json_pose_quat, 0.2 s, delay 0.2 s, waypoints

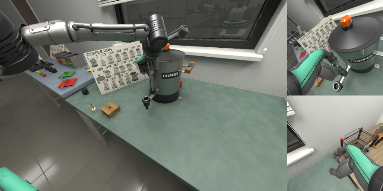R 623 -377 1135, 54 35 -77, 43 -90 -11, 35, tips 15 22 125, 24 71 126, 7 72 125, -10 40 66, -21 39 60. L 622 153 946, 11 -7 -99, -73 -68 -4, 18, tips 22 -32 124, 24 -65 124, 5 -67 125, -10 -42 56, -22 -41 51. Base. Head 20 24. Camera 208 31 1179, 71 31 -63, 33 -94 -9
{"right": {"position": [0.623, -0.377, 1.135], "rotation": [0.125, -0.921, -0.189, -0.317], "gripper": 0.035, "thumb": [0.015, 0.022, 0.125], "index": [0.024, 0.071, 0.126], "middle": [0.007, 0.072, 0.125], "ring": [-0.010, 0.040, 0.066], "little": [-0.021, 0.039, 0.060]}, "left": {"position": [0.622, 0.153, 0.946], "rotation": [0.008, 0.914, -0.401, 0.065], "gripper": 0.018, "thumb": [0.022, -0.032, 0.124], "index": [0.024, -0.065, 0.124], "middle": [0.005, -0.067, 0.125], "ring": [-0.010, -0.042, 0.056], "little": [-0.022, -0.041, 0.051]}, "base": [0.000, 0.000, 0.000], "head": [0.349, 0.424]}

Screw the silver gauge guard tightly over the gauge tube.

{"right": {"position": [0.623, -0.376, 1.135], "ring": [-0.010, 0.041, 0.066]}, "left": {"position": [0.623, 0.155, 0.947], "rotation": [0.013, 0.888, -0.455, 0.066], "gripper": 0.002, "thumb": [0.015, -0.071, 0.104], "index": [0.022, -0.052, 0.120], "middle": [0.005, -0.048, 0.117], "ring": [-0.010, -0.043, 0.056], "little": [-0.021, -0.041, 0.051]}}
